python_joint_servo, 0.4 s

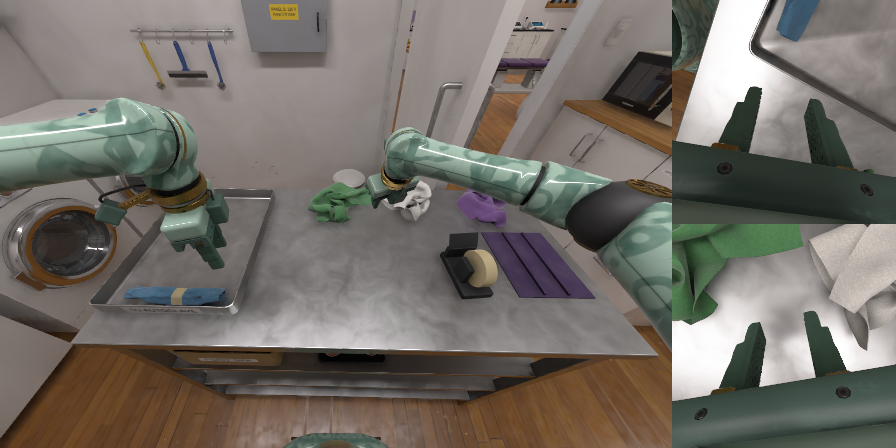R joints 92 26 -87 82 89 -88 65, 642 -129 85, 42 2 -91, 30 -95 12, 36. L joints 112 53 -97 121 133 -108 28, 416 216 152, -1 0 -100, 97 26 -1, 40. Torso joints 299. Base. Head 0 45. Camera 163 0 477, 71 0 -71, 0 -100 0
right.servo_j([1.602, 0.457, -1.523, 1.423, 1.556, -1.533, 1.138])
right.gripper.move(0.036)
left.servo_j([1.948, 0.921, -1.691, 2.118, 2.327, -1.884, 0.483])
left.gripper.move(0.040)
torso.move(0.299)
base.move(0.000, 0.000, 0.000)
head.move(0.000, 0.786)

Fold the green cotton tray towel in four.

right.servo_j([1.514, 0.301, -1.492, 1.112, 1.315, -1.299, 1.206])
head.move(-0.001, 0.786)
